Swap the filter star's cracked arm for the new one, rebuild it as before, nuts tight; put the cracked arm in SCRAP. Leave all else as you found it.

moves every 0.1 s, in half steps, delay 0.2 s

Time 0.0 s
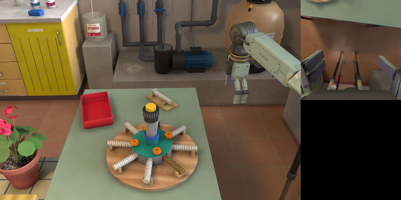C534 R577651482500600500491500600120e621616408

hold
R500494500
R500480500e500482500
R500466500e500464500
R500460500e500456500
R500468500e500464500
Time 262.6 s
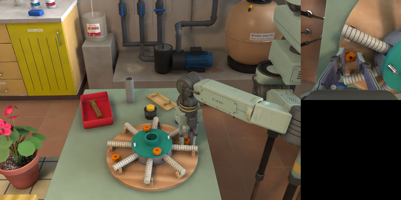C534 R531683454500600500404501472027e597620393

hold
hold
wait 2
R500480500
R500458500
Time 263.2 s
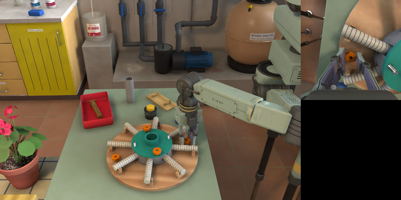C534 R531683454500600500404501472026e597620393

R501444498
R501440498500496500500
R496444499500478500500e497492503
R490452497500454500500e490492506
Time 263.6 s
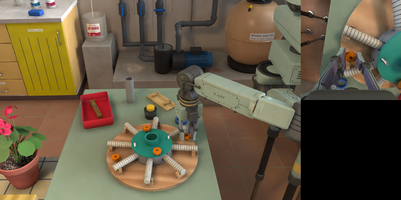C534 R531676454500600500404500472026e598617394

R487470496500426500500e490490506
R485484496498402499500e488492505
R483492495500392500500e486498505
R483494495500390500500e487500503
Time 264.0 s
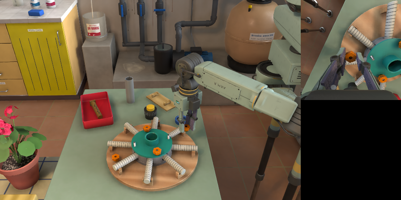C534 R529665454500600500419500441026e597614395

R481492495500390500500e490492506
R481494495500390500500e488496505
R481494495500388500500e485506500
R483494495499392502500e489498503
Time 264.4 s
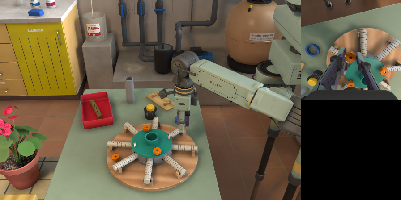C534 R525664453500600500487500401026e595613396

R483494495499392502500e489500503
R483494495500390500500e488496505
R481494495500390500500e486498505
R481494495500388500500e484500504
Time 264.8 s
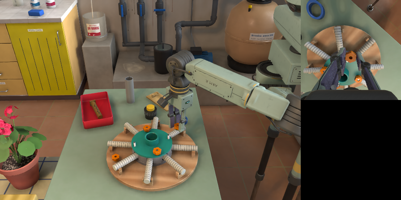C534 R521662452499600500564500423026e592613397

R483498495500392500500e488496505
R481500493500394500500e490494506
R483502495500398500500e490494506
R485506496500408500500e491498504
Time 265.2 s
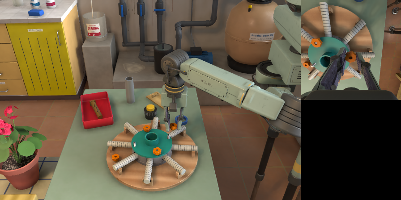C534 R517661450500600500600500497026e589613398

R488518497500444500500e492508498
R492526498
R496520499
R500508500499500502500
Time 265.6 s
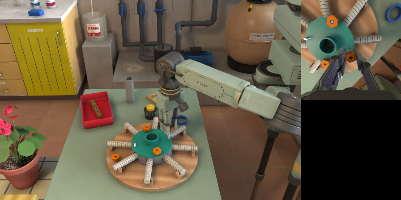C534 R514663449500600500583500556026e587613398

hold
R500498500500500500500
hold
hold
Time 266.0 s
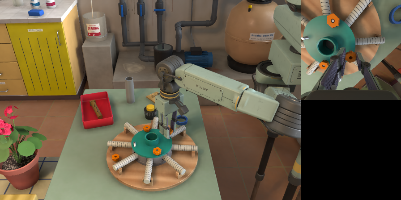C534 R513666449499600500582501557026e587614398

R500504500
R500508500
R500510500
R500508500
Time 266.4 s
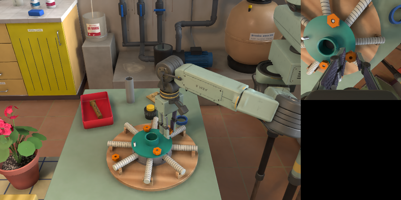C534 R513666449500600500582500557026e587614398

hold
R500502500
hold
hold
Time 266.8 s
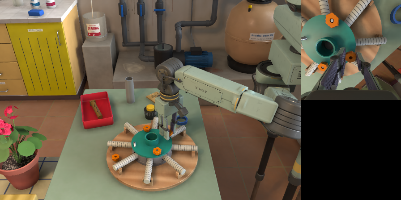C534 R513668449500600500582500557026e587614398

R500508500
R500516500500508500500
R500514500500548500500
R498504499500594500500
R498502499500616500500e482550489
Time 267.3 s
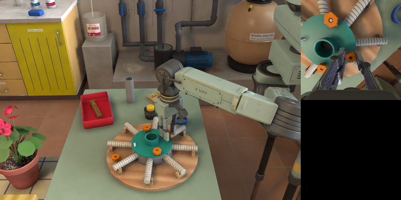C534 R513669449500600500584500555026e587615397

R498502499500618500500
R498502499500616500500e493522496
R498502499500618500500e499508498
R498502499500620500500e500498500
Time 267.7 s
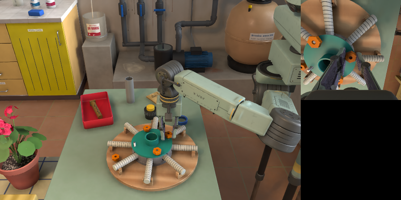C534 R513670449500600500598500480026e584624395

R498502499500620500500e498504499
R498502499500618500500e498504499
R498502499500618500500e500502500
R498502499500618500500e500500500
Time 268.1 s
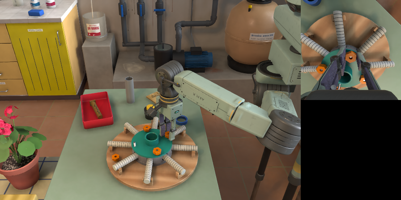C534 R513670449500600500546500411026e584625395

R498502499500618500500e500498500
R498502499500620500500e496508499
R500502500500618500500e500500500
R500502500500616500500e500502500
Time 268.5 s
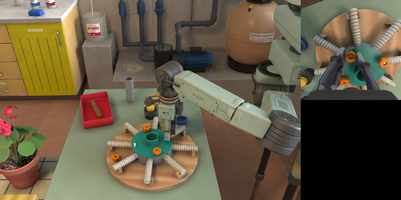C534 R513670449500600500459500409026e583625395

R500502500500618500500e502496501
R500502500500620500500e498504499
R500502500500618500500e502494501
R500502500500620500500
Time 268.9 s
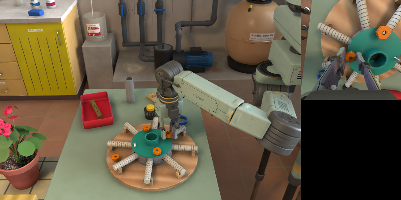C534 R513670449500600500403500475026e583625395

R500502500500620500500e500500500
R500502500500618500500e500500500
R500502500499618502500e504494501
R500502500500618500500e500502500
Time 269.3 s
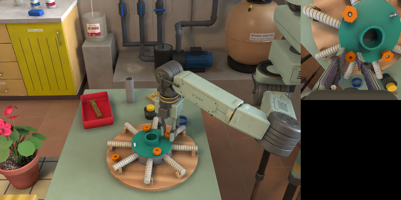C534 R513670449500600500420500560026e583626395

R500502500500620500500e497514497
R500502500500620500500e501504498
R500502500500610500510
R500502500500570500507
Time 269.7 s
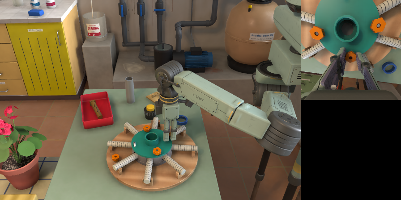C534 R513670449500600500496500600026e583626395

hold
hold
R500498500500492500500
R500500500500450500500
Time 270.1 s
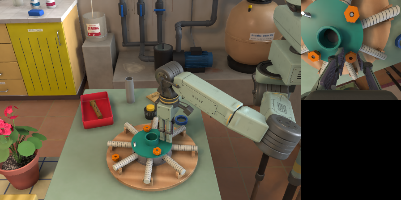C534 R513670449500600500547500588034e582629394

R500500500500406500500e515460506
R500500500500386500500
R501500498500378500500
R501500498500382500500
